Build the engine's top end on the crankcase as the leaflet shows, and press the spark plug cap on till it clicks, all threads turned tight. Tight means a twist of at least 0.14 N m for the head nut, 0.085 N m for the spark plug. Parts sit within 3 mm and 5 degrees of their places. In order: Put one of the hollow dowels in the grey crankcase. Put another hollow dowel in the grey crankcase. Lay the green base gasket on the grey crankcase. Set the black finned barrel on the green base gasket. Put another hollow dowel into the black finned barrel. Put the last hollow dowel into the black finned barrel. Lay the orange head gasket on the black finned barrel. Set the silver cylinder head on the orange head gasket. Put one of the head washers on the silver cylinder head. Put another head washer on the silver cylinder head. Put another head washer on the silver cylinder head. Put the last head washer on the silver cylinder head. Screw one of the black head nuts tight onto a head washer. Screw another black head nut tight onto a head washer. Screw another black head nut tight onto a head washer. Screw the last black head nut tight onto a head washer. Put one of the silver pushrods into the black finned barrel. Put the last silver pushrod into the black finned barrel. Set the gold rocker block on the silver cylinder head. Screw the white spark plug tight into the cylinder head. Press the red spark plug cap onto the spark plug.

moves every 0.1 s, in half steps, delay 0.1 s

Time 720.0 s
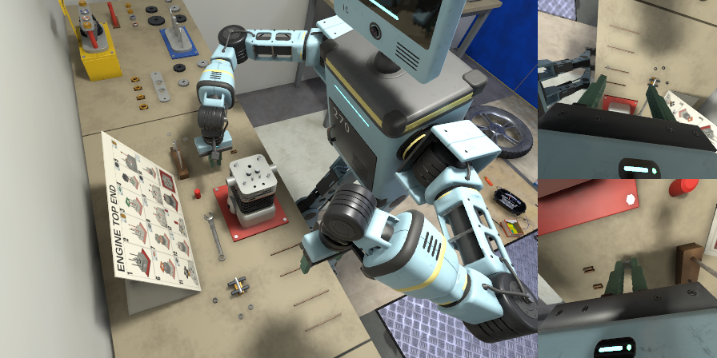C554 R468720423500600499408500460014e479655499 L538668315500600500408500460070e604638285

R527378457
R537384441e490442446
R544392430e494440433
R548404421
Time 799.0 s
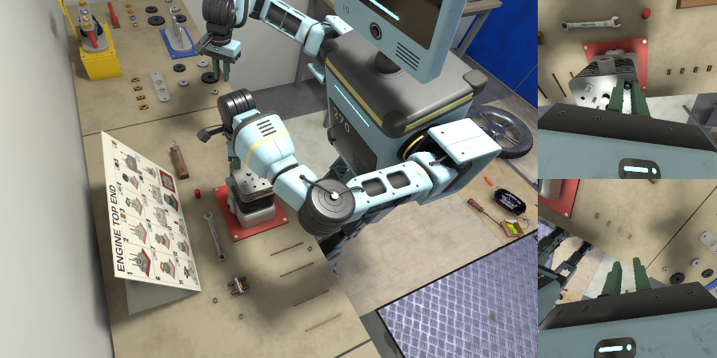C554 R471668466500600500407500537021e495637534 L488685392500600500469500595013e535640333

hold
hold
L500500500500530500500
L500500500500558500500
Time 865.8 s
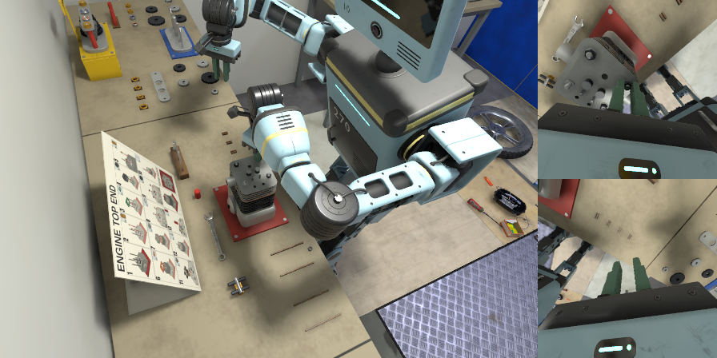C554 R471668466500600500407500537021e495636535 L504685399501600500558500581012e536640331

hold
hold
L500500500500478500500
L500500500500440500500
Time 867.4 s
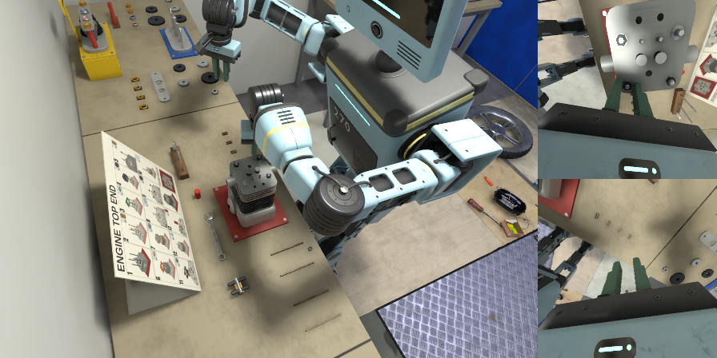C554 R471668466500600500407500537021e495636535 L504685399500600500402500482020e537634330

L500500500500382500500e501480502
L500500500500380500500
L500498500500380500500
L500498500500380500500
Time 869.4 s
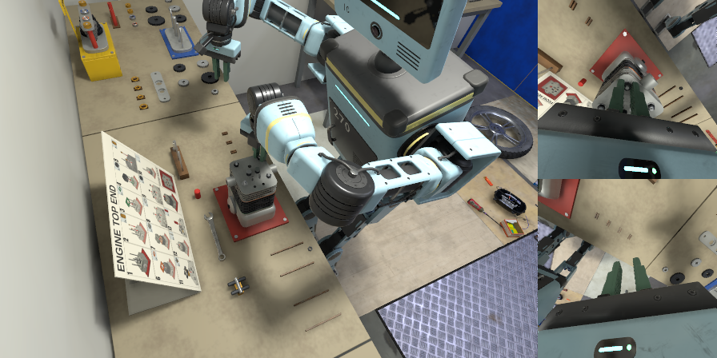C554 R471668466500600500407500537021e495637535 L504685399500600500569500428012e538626331

L498500500500620502500e499512498
L498500500502618500500
L498500500502618500500
L498500501500620502500
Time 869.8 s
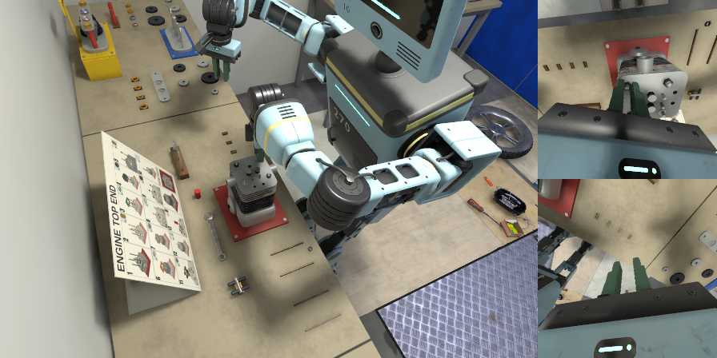C554 R471668466500600500407500537021e495636535 L504685399501600500488500401012e538630330

L498500501500620502500
L498500501501620502500
L498500501502620500500
L498500501502620500500
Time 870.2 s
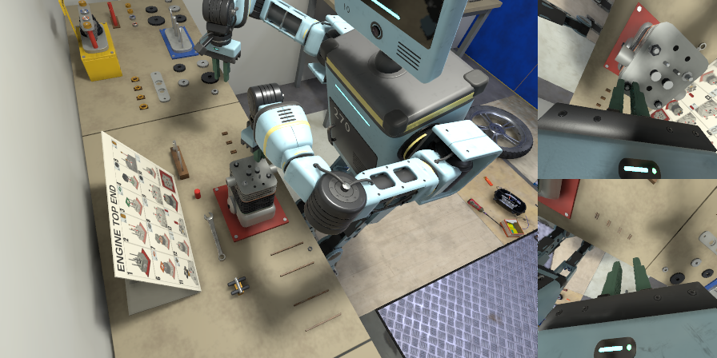C554 R471668466500600500407500537021e495636535 L504685399500600500415500447012e537633330

L498500501500620500500e500506500
L500500502500620502500
L500500502501620502500
L500500502502620500500
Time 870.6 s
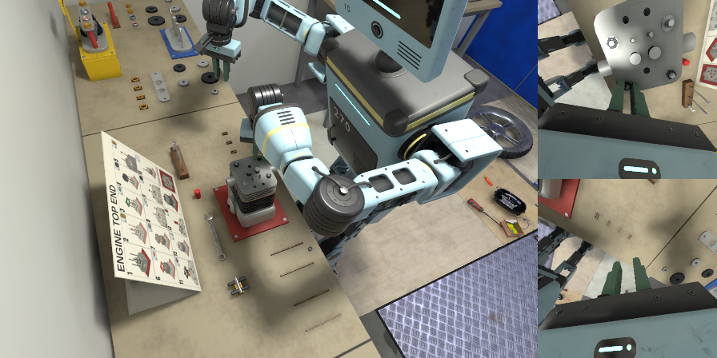C554 R471668466500600500407500537021e495636535 L504685399500600500406500533012e537635330

L500500502500620500500
L500500502500620500500
L500500502500620500500
L500500500500618500500
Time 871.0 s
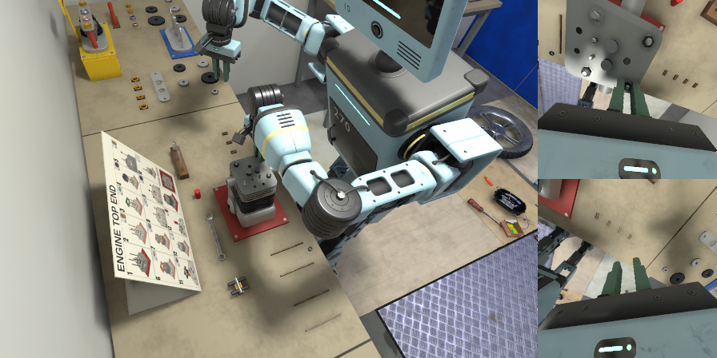C554 R471668466500600500407500537021e495636535 L504685399500600500466500594012e537638330

L500500500500618500500
L500500500500618500500
L500500500502592500500
L500500500502546500500
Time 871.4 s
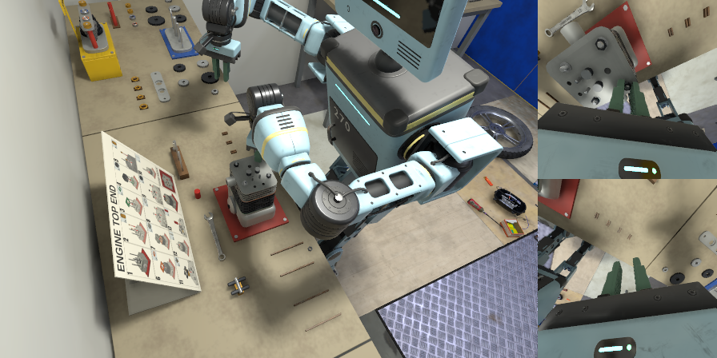C554 R471668466500600500407500537021e495636535 L504685399501600500549500587012e537640331

hold
hold
L500500500500500500510
L500500500500500500508
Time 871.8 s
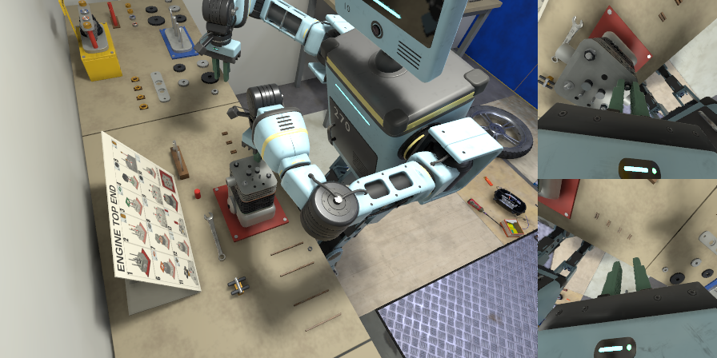C554 R471668466500600500407500537021e495636535 L504685400501600501559499581012e537640330

hold
hold
L500500500500492500500
L500500500500460500500
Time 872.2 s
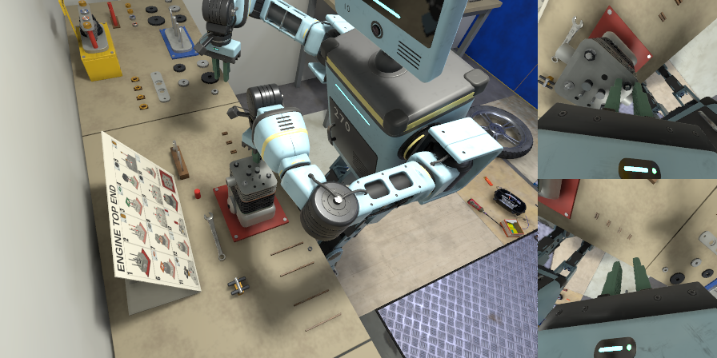C554 R471668466500600500407500537021e495636535 L504685400501600501559499581020e537640330

L500500500498424500500e500486498
L500500500498398500500
L500500500500386500500
L500498500500380500500
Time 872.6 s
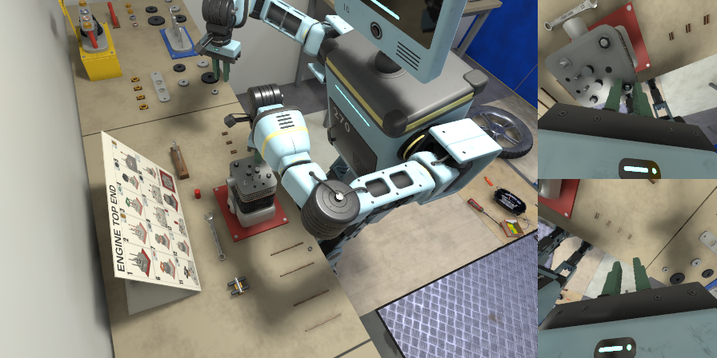C554 R471668466500600500407500537021e495637534 L504685399500600500514500599020e537638330

L500500500500380498500
L500500500500380498500
L500500500500380500500
L500500500500382500500e502484499
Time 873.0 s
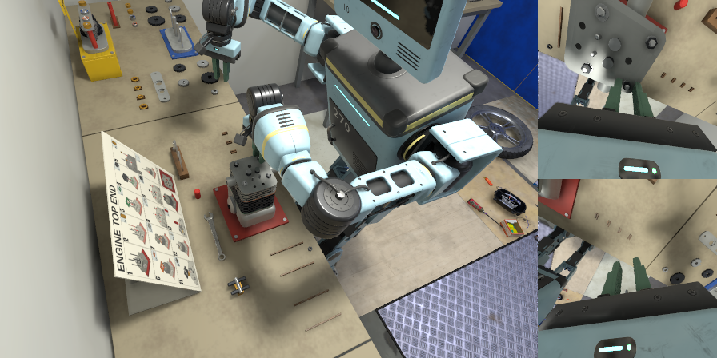C554 R471668466500600500407500537021e495637535 L504685399500600500424500565020e537636330

L500500500500382500500
L500500500500380500500
L500500500500380500500
L500500500500380498500
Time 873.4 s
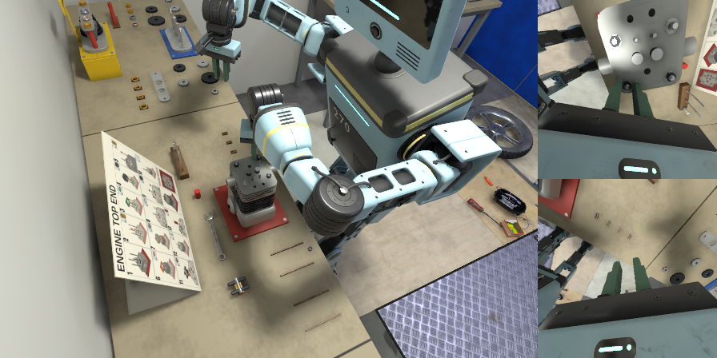C554 R471668466500600500407500537021e495637534 L504685400500600500402500482020e537634330

L498500500500380500500
L498500500500380500500
L500500500500380500500e504480501
L500500500500380498500
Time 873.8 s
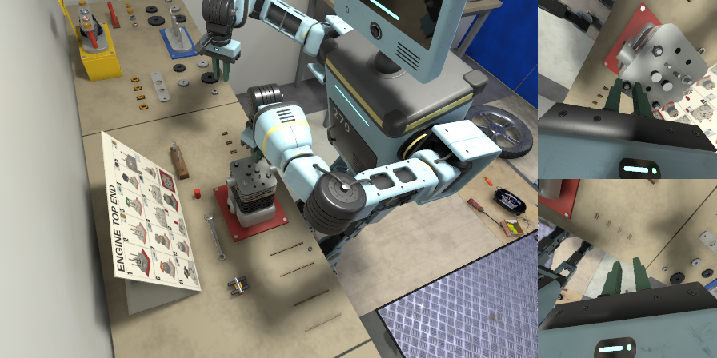C554 R471668466500600500407500537021e495637535 L504685399500600500452500412020e538631330

L500498500500382500500
L500500500500382500500
L500500500500380498500
L500500500500380498500e503480503
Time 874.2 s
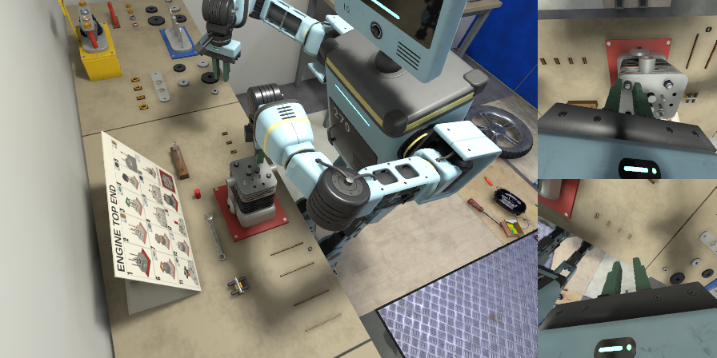C554 R471668466500600500407500537021e495636535 L504685399500600500537500407020e538627331

L500500500500380500500
L501500502500382500500
L500500500500390498480
L500500500500430498500
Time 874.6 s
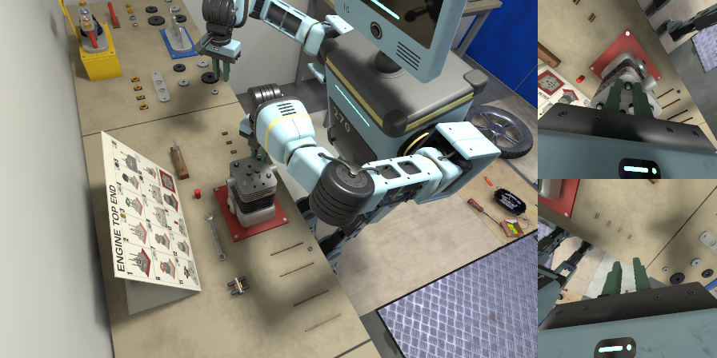C554 R471668466500600500407500537021e495636535 L504685400500600500595500470020e539623331

hold
hold
L498500501500508502500
L498500501500540502500
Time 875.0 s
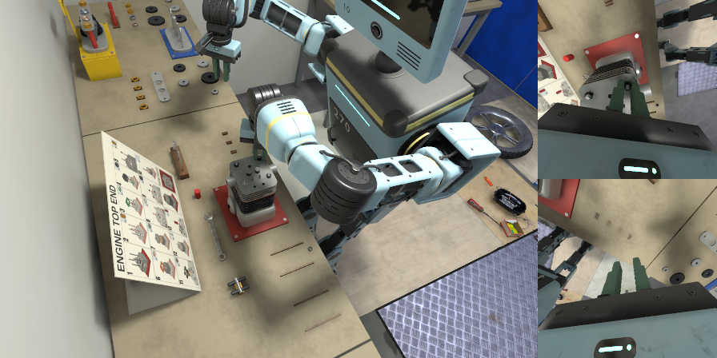C554 R471668465500600500407500537021e495636535 L504685399501600500599499490012e539623331

L498500501500578500500
L498500501500602500500
L498500501501614502500e499512496
L498500501501622502500
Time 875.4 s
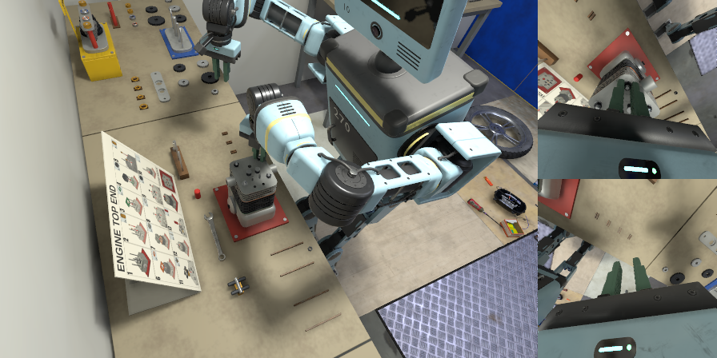C554 R471668466500600500407500537021e495636535 L504685399501600500578499437012e539626331

L498500501501624502500
L498500501500622500500
L498500501500620500500
L498500501501620502500
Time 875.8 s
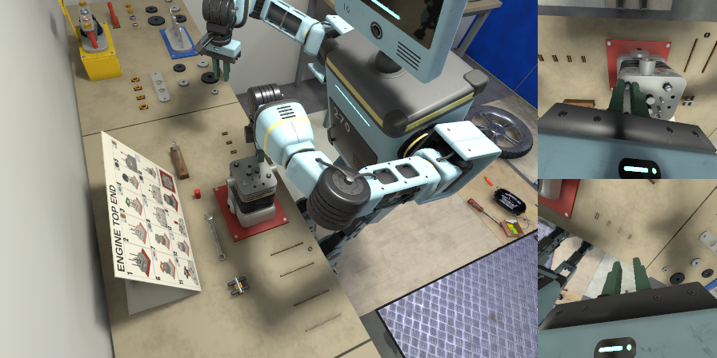C554 R471668466500600500407500537021e495636535 L504685399501600499499499400012e538630331

L498500500501622502500
L498500500501622502500
L498500500502622500500
L498500500500620500500
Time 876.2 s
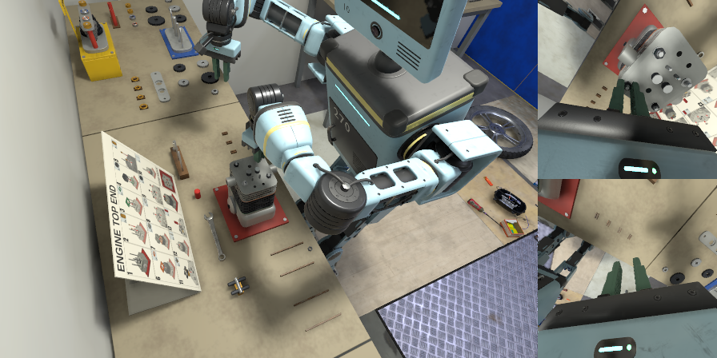C554 R471668466500600500407500537021e495636535 L504685399500600500429500430012e537632330

L498500500500620502500e500506500
L498500500500618502500
L498500500500618500500
L498500500500620500500
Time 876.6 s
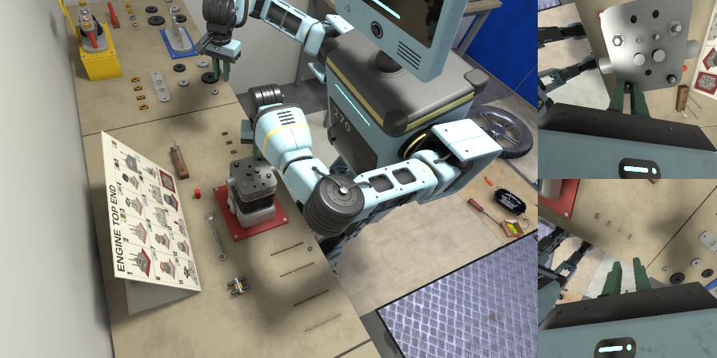C554 R471668466500600500407500537021e495636535 L504685399500600500402500522012e537635330

L498500500502620500500
L498500500501620502500
L498500500500620502500
L500500500500620502500
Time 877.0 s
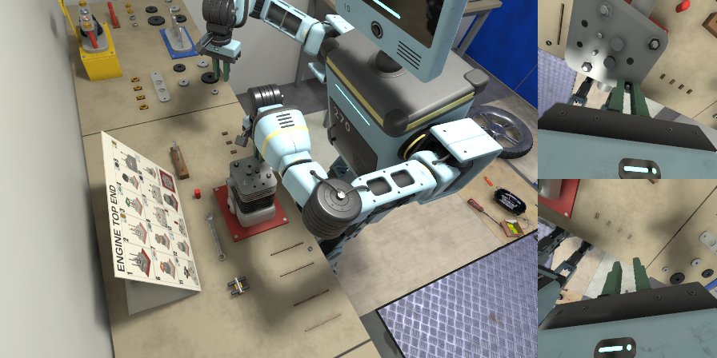C554 R471668466500600500407500537021e495636535 L504685399500600500456500590012e537638330

L500500500500614500500
L500500500500494500500
hold
hold
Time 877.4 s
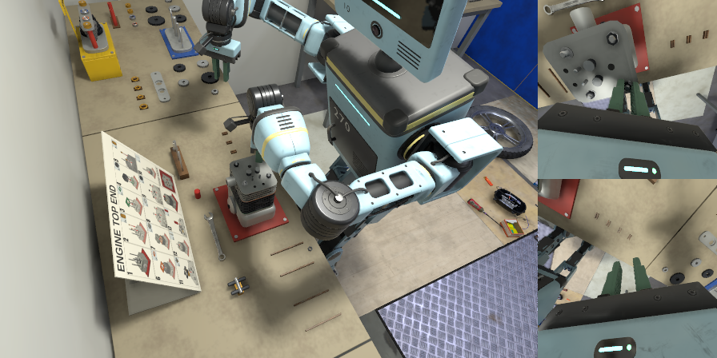C554 R471668466500600500407500537021e495636535 L504685399500600500489500599013e537639330

hold
hold
L500500500500530500500
L500500500500558500500
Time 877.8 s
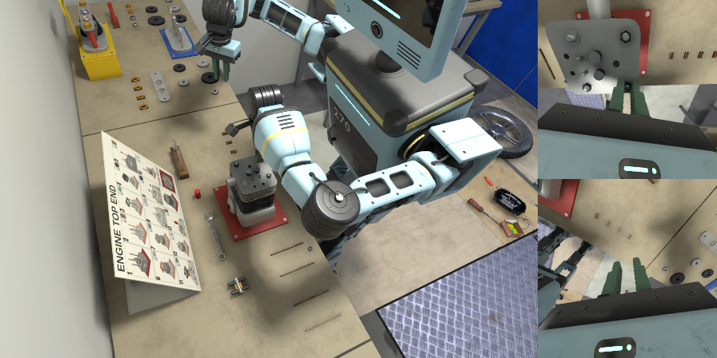C554 R471668466500600500407500537021e495636535 L504685399500600500487500599012e537639330

L500500500500568500500
L500500500500562500500
L500500500500540500500
hold
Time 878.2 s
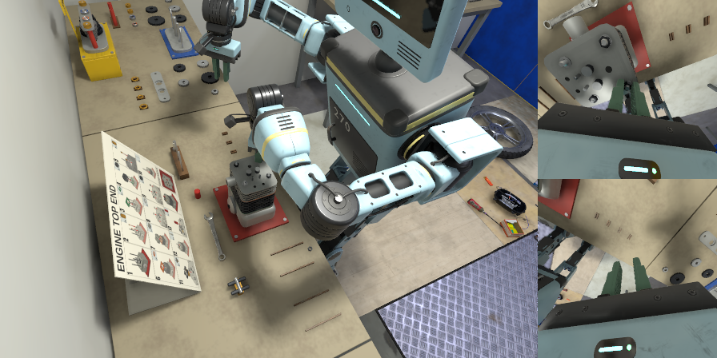C554 R471668466500600500407500537021e495636535 L504685399500600500531500595014e537640330

hold
hold
L500500500500502500510
L500500500500500500503
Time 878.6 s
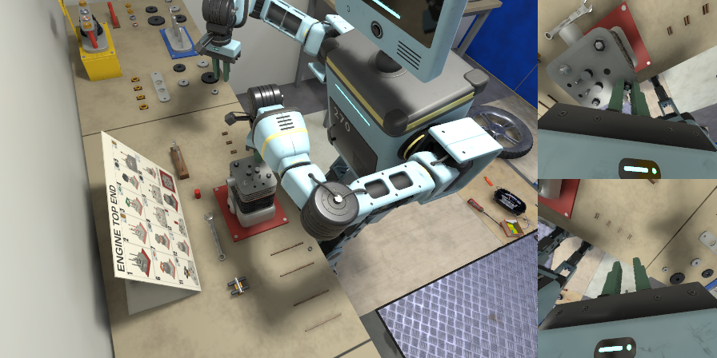C554 R471668466500600500407500537021e495636535 L504685399500600500534500594016e537640330

L500500500500500500500
hold
hold
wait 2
L500480500
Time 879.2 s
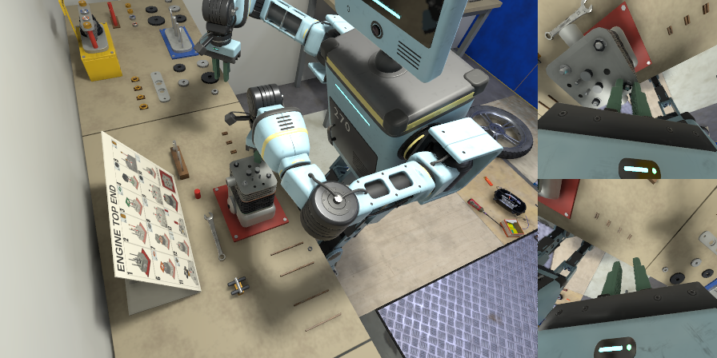C554 R471668466500600500407500537021e495636535 L504685399500600500534500594017e537640330

L502462499500496500500
L509462490500478502500
L518478478501456502510
L536494455501434504500
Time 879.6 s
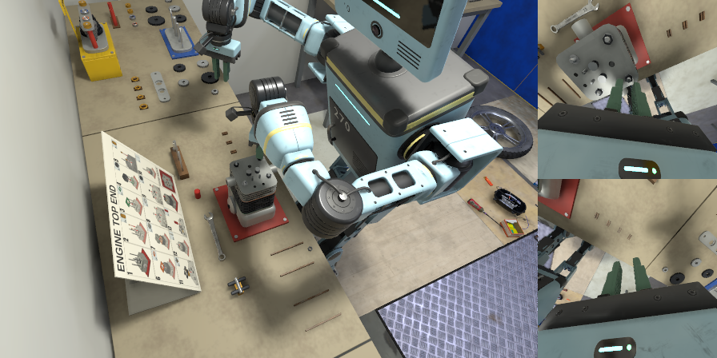C554 R471668466500600500407500537021e495636535 L506679397499600500518500598026e538636328

L553508433501416506500e546494429
L565520419499406506500e559494418
L570524416497404503500
L567526418497402503500
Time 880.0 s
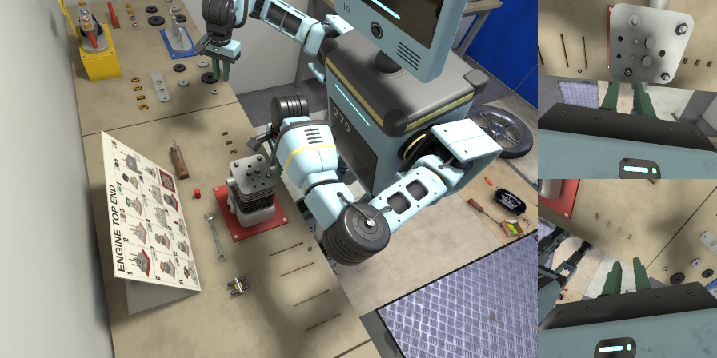C554 R471668465500600500407500537021e495636535 L519682381495600497454500589027e550636312

L564528421497402505500
L562530424495404503500
L561532428494404501500e560508455
L555536435494402501500e556506462
